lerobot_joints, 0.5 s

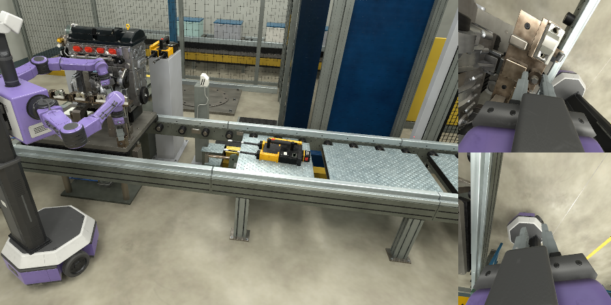R joints 98 108 88 134 53 117 -163, 320 -411 425, 0 0 -100, -50 -86 0, 30. L joints 103 16 75 63 81 88 150, 633 44 449, 13 -16 -98, -76 -65 0, 27. Torso joints 665. Base. Camera -628 -1711 1247, 72 46 -51, 56 -83 4
{"right_j1.pos": 97.8, "right_j2.pos": 108.4, "right_j3.pos": 87.9, "right_j4.pos": 134.2, "right_j5.pos": 52.8, "right_j6.pos": 117.4, "right_j7.pos": -163.2, "right_grip.pos": 31, "left_j1.pos": 103.1, "left_j2.pos": 15.6, "left_j3.pos": 75.5, "left_j4.pos": 63.3, "left_j5.pos": 81.2, "left_j6.pos": 88.3, "left_j7.pos": 150.4, "left_grip.pos": 29, "t1.pos": 664.8, "forward.pos": 0.0, "left.pos": 0.0, "turn_left.pos": 0.0}

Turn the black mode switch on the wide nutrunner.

{"right_j1.pos": 97.8, "right_j2.pos": 108.4, "right_j3.pos": 87.9, "right_j4.pos": 134.2, "right_j5.pos": 52.8, "right_j6.pos": 117.5, "right_j7.pos": -163.2, "right_grip.pos": 31, "left_j1.pos": 108.5, "left_j2.pos": 18.1, "left_j3.pos": 75.7, "left_j4.pos": 64.8, "left_j5.pos": 83.6, "left_j6.pos": 96.0, "left_j7.pos": 141.1, "left_grip.pos": 29, "t1.pos": 664.8, "forward.pos": 0.0, "left.pos": 0.0, "turn_left.pos": 0.0}
